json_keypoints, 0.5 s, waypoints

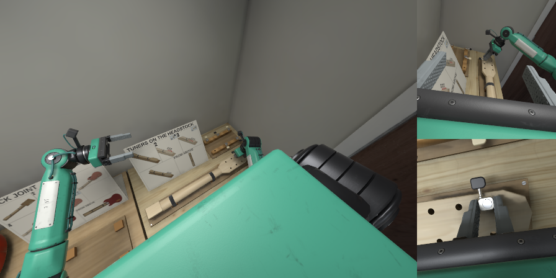R 414 -474 932, 32 -1 -95, -3 -100 0, 21. L 568 34 1255, -15 -98 -14, -98 13 14, 110. Base. Camera 117 -44 1703, 52 -35 -78, -56 -83 0
{"right": {"points": [374.9, -473.4, 1045.9, 414.3, -454.1, 932.4, 412.9, -494.8, 932.3]}, "left": {"points": [586.4, 151.1, 1271.9, 504.4, 42.3, 1264.0, 632.0, 25.1, 1245.9]}, "base": [0.0, 0.0, 0.000]}

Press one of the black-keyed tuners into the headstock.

{"right": {"points": [376.1, -473.5, 1049.2, 415.9, -445.4, 935.7, 413.3, -504.4, 935.5]}, "left": {"points": [586.3, 151.6, 1271.8, 504.4, 42.8, 1263.8, 631.9, 25.7, 1245.7]}, "base": [0.2, -0.2, 0.000]}
